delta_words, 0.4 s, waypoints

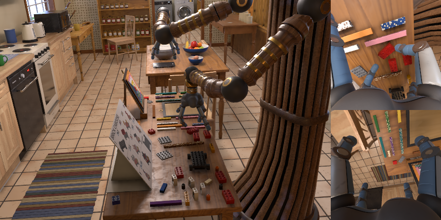R -18 523 2236, 0 100 0, -83 0 -56, 195, tips 0 -110 179, 109 0 179, 0 109 179, -109 0 179. L 120 771 1623, 0 100 0, 85 0 52, 77, tips 0 48 179, 146 0 157, 0 -48 179, -146 0 157. Base. Camera 1598, -2 39 92, 100 4 0

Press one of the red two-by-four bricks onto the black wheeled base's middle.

R right 0t500500500i500500500m500500500r500500500 L right 1 down 46 near 2 tipaway 0 open 1i500500500m500500500r500500500 B500500500
